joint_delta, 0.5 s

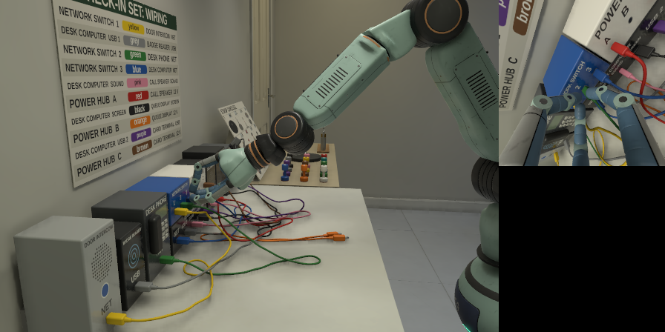R joints -11 13 111 39 -17 146, 632 85 128, 84 0 -54, -54 0 -84, 13, tips 0 -9 143, 17 6 146, -15 5 146. Torso joints 115. Base. Camera 354 903 381, 18 -96 -22, -98 -19 -1

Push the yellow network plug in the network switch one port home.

R497482522504496498507t500491504i499502501m500503500
